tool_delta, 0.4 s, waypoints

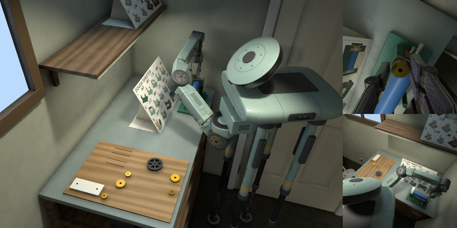R 174 909 1614, 0 100 0, 99 0 15, 32. Base. Camera 1082, 2 61 79, 100 -3 0

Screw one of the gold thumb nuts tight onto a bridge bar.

R499500500500500399500 B500500500
